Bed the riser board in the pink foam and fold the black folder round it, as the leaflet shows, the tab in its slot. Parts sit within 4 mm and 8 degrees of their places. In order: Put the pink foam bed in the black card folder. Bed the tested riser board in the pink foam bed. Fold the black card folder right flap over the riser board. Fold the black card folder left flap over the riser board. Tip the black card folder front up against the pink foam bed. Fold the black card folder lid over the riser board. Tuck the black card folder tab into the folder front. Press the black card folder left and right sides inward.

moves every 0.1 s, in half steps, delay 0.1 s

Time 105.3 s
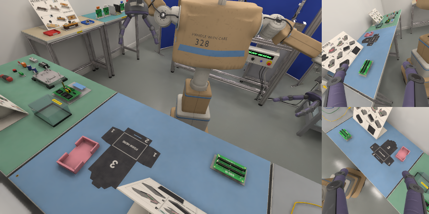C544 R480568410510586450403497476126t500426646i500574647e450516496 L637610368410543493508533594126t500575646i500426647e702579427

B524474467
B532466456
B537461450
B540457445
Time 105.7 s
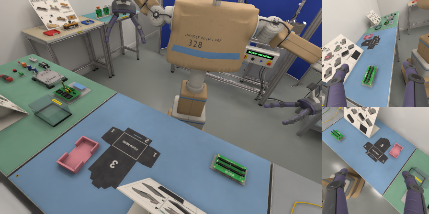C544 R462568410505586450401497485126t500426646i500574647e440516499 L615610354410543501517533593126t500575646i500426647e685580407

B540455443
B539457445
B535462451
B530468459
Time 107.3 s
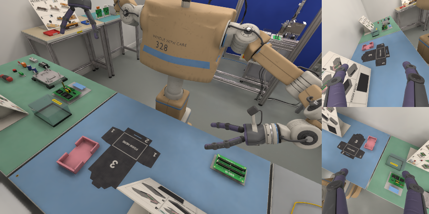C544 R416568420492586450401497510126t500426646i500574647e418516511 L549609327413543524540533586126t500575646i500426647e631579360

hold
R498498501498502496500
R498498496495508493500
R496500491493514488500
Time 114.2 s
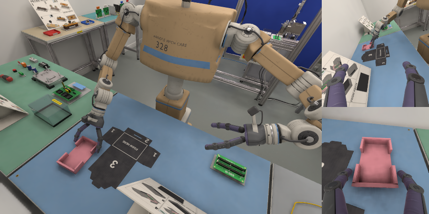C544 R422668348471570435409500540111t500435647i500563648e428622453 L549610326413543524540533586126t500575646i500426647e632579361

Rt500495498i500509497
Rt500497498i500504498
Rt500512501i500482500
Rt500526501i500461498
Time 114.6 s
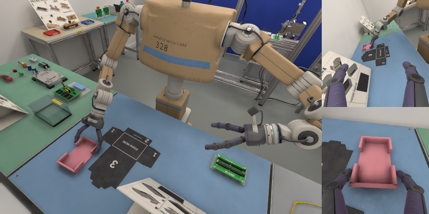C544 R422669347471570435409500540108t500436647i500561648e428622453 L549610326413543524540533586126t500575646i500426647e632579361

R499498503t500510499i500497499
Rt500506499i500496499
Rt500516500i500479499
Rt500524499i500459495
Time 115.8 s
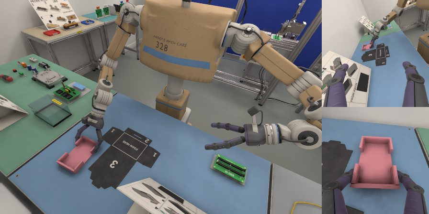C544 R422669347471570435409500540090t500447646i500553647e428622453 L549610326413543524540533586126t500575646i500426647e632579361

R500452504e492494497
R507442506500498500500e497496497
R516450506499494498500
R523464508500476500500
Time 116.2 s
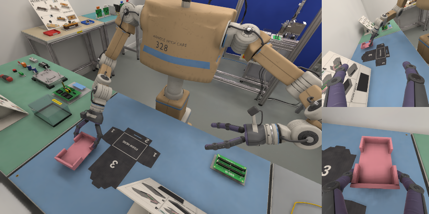C544 R423660348472570435408500539090t500447646i500553647e427621453 L549610326413543524540533586126t500575646i500426647e632579361

R527482513500458500500
R532492515500450500500
R539498516500448500500e490496502
R544500516502448499500e481488495
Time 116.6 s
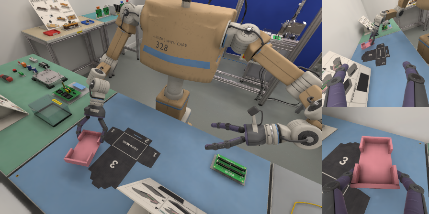C544 R430656350492570429401499511090t500447646i500553647e428623456 L549610326413543524540533586126t500575646i500426647e632579361

R544502516502448499500
R543502515501448497500
R544502516501446497500
R544500516502446499500
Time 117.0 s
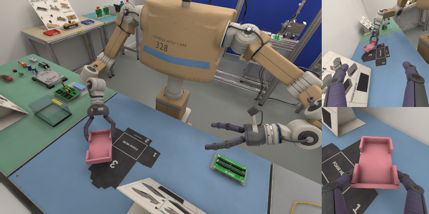C544 R441657352518570431404499473090t500447646i500553647e424620455 L549610326413543524540533586126t500575646i500426647e632580360

R543500515502448499500
R543502515501448497500
R545500514499446498500
R545500514500448500500
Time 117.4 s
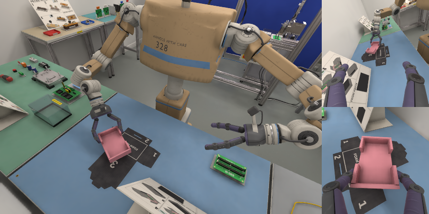C544 R451658355543571443420500439090t500447646i500553647e421615449 L549610326413543524540533586126t500575646i500426647e632580361

R542502513502450499500e496454439
R535508511502456499500e498450442
R526514511500466500500e503460449
R516526508500480500500e513482469
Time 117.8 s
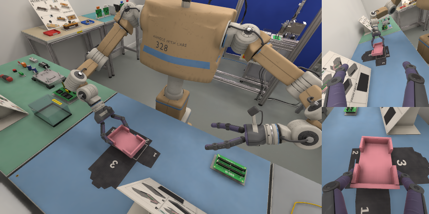C544 R460659357559571461446500416090t500447646i500553647e420607439 L549610326413543524540533586126t500575646i500426647e632579361

R507534506
R502522504
hold
hold
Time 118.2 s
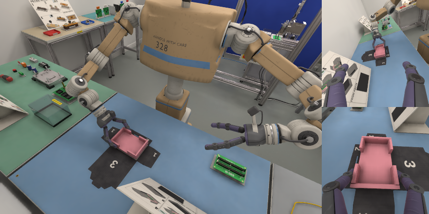C544 R461665358562571465451500413090t500447646i500553647e422606435 L549610326413543524540533586126t500575646i500426647e632579361

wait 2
R499504503
R501512502
R502512504
R502508504
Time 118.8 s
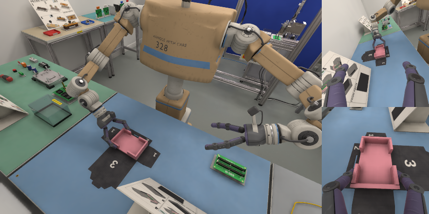C544 R461667358561571465450500413090t500447646i500553647e423606434 L549610326413543524540533586126t500575646i500426647e632579361

R500508504
R499508503
hold
R502506506500502500500
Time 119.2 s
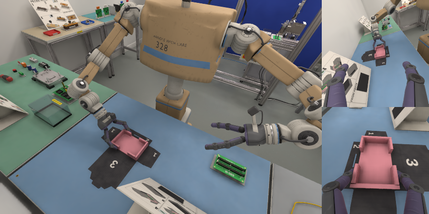C544 R462668358562570465451499413090t500446646i500552647e423606434 L550609326413543524540533586126t500575646i500426647e632579361

R517506510500506500500
R535506516501510502500
R543506521503512501500
R546504522502514499500
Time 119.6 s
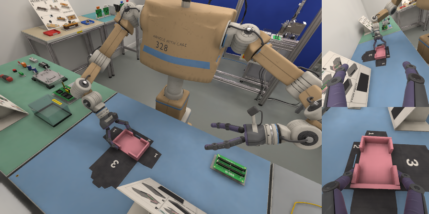C544 R464669358560570462447499415090t500448646i500553647e424610438 L549610326413543524540533586126t500575646i500426647e631579360

R546506522500514500500
R545506520500514500500
R543506521500512500500
R543504521500512500500
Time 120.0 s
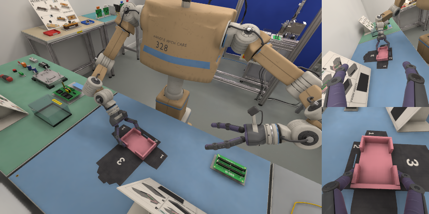C544 R474669361556571456439499421090t500448646i500554647e427617445 L550610326413543524540533586126t500575646i500426647e632579360

R528502516
R510498509
hold
hold
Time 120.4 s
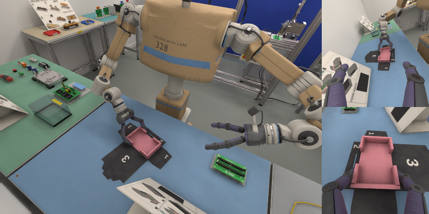C544 R479668364553571454435499424090t500448646i500553647e429621449 L550610326413543524540533586126t500575646i500426647e631579360

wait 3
Rt500513500i500478499
Rt500499500i500500501
Rt500498500i500502500
Rt500496500i500504500
Rt500490500i500509500
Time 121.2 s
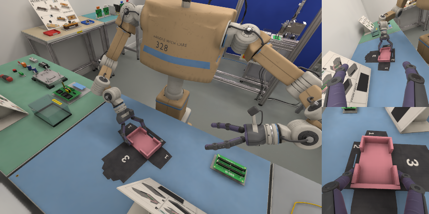C544 R479668364553571454435499424094t500446646i500556647e429621449 L549610326413543524540533586126t500575646i500426647e632579360

Rt500490500i500510500
R501496502t500494500i500505500
Ri500500499
hold
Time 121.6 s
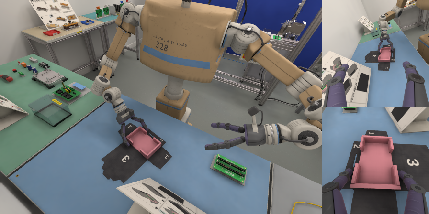C544 R479669364553571454435499424112t500436646i500565647e429621449 L549610326413543524540533586126t500575646i500426647e632579361

hold
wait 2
R493476509 L527524502502500490500t500488500i500512500e503482497
R486454514t500507500i500493500 L555552501502500480500e508468494
R479452517494496507500t500513500i500487500 L567562500503500477500t500489500i500511500e505464496
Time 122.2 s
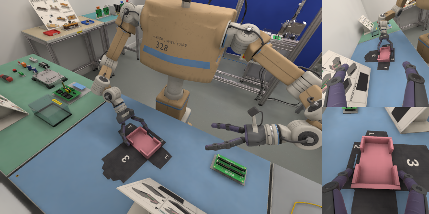C544 R479667364553571454435499424110t500436646i500563646e429621449 L551612326414545525541531586126t500572646i500428647e632578360

R474462520487490516500i500487500 L565562501505500476500t500493499i500510499e496468491
R468476522475482528500t500508500i500487500 L566562498504500474500t500494500i500511500e488470488
R466488523465476536500t500504500i500487500 L565562499504500472500t500494500i500511500e484474483
R465494525463472541500t500503500i500487500 L565562499504500474500t500494500i500512500e477480481
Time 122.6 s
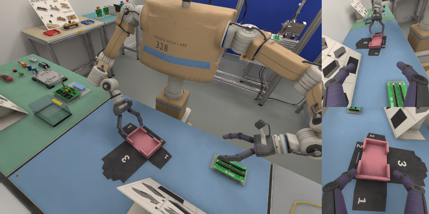C544 R473659368548572450441484421084t500449646i500549646e423619453 L566626325423558526545521587099t500559646i500444647e633571360

R463496526462472544500t500505500i500488500 L565564499504500474500t500493500i500512500e473482481
R462498524462472544500t500508500i500488500 L566564498504500472500t500493500i500512500e467488479
R462496524461474542500t500509500i500488500 L566564498502500473500t500492500i500512500e464500476
R463496526461474542500t500509500i500489500 L565564499503500475500t500492500i500512500e455514475
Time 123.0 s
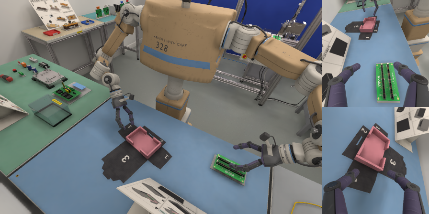C544 R465658372536570439470447421064t500454646i500535646e418619465 L581641324434570528548510587077t500551646i500457647e628568356

R463498526459472543500t500512500i500495500 L561560501503500475500t500492500i500510500e452520474
R462498524459472543500t500512500i500496500 L538538502501500482500t500492500i500505500e467516483
R464498522462476540500t500512500 L510512504501502493500t500491500i500504500e484504492
R476498516477484527500t500504499i500490498 L502500504t500488500e492498497
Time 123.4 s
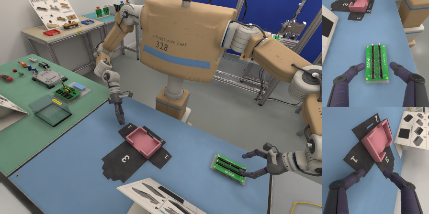C544 R457658377529562427505423437042t500468646i500526646e415617481 L593653323445578530549501587056t500541646i500469647e621570352

R492496508491494510500t500504500i500499500 Lt500495499i500510498e493500499
Rt500506499i500492498 Lt500496500i500501500
Rt500513497i500486495 Lt500494499i500508498
Rt500500501i500504501 Lt500497501i500496501
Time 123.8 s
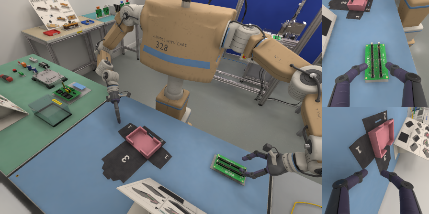C544 R454658378527557423519418446030t500475646i500521646e414616486 L594653323446579530549500587041t500533646i500475646e620570352

R499498503t500496501 Lt500499500
hold
Ri500505501
L498496505
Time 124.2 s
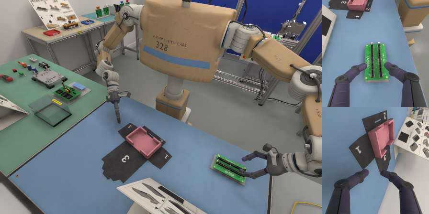C544 R454658378527557423519418446031t500476646i500523646e414616486 L594653323446579530549500587042t500530646i500472647e620570352

L497494508
hold
hold
hold
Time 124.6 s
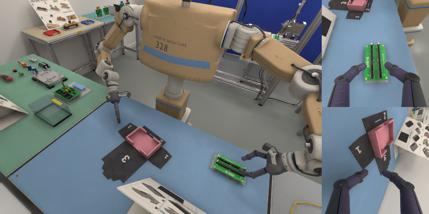C544 R454658378527557423519418446033t500475646i500524646e414616486 L593653323446579530549500587043t500530646i500471647e621570352

L482516514
L466532523
L468536522500498500500
L478530516
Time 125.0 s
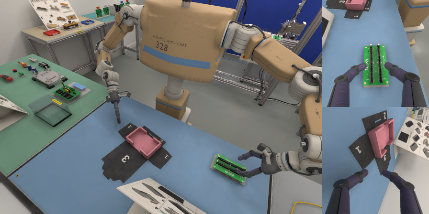C544 R454658378527557423519418446033t500475646i500524646e414616486 L590657326447579531549500587043t500530646i500471647e623572354

L487526510
L492522506
L495516504
L497510503
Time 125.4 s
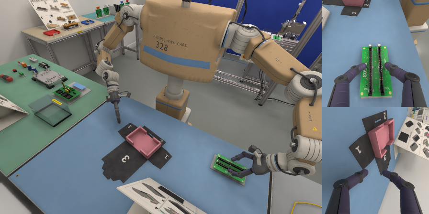C544 R454658378527557423519418446033t500475646i500524646e414616486 L587663327446579530549499587043t500530646i500471647e623576354

L500506504
L500504504
L502504504
hold
